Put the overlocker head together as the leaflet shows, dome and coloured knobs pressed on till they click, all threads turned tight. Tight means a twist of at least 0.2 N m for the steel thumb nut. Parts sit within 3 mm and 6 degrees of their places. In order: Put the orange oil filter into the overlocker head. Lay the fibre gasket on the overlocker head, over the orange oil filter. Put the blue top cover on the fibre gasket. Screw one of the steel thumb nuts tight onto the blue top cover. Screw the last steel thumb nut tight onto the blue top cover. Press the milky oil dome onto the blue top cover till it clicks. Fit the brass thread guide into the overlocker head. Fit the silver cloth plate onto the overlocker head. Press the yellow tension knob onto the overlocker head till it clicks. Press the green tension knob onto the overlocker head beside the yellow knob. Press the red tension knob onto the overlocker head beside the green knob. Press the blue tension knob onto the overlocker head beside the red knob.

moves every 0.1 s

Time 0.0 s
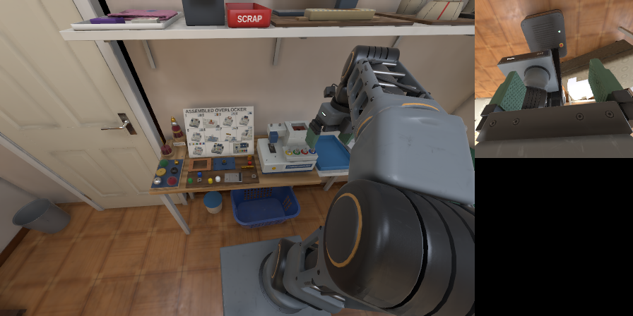C547 R565576336499600500599501514094e535537257

hold
B504500500
B515500498
B530500496
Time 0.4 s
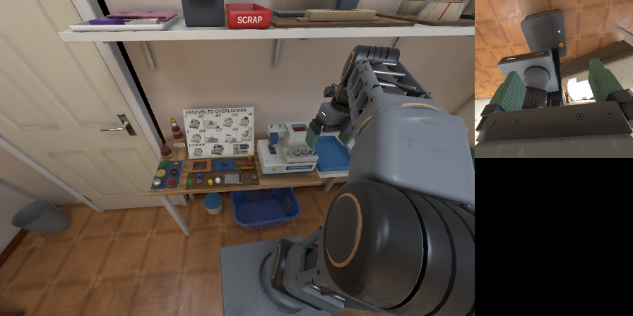C547 R565576336499600501599501514094e535537257

B544500494
B553500493
B558500493
B559500493
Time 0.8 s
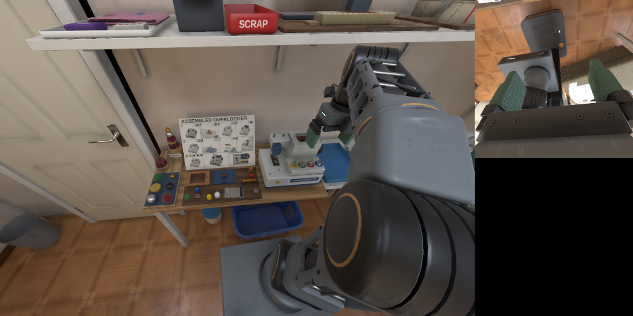C547 R565576336499600500599501514094e535537254

B555500493
B548500493
B537500495
B523500497
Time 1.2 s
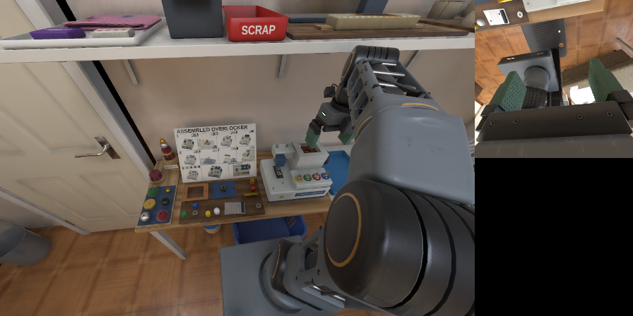C547 R565576336499600500599501514094e535537256

hold
hold
hold
hold
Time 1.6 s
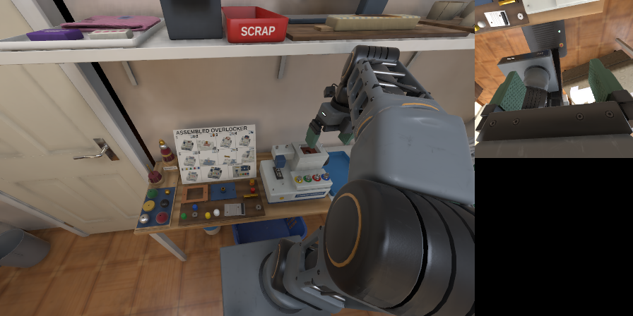C547 R565576336499600500599501514094e535537258

hold
hold
hold
hold
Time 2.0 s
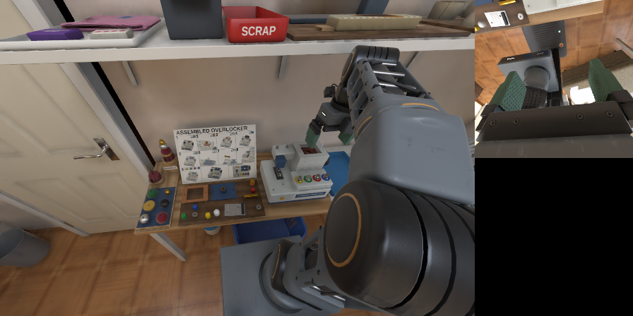C547 R565576336499600500599501514094e535537257

R494509499500500500460
R487520499500500500460
R479533501500500500460
R473542505
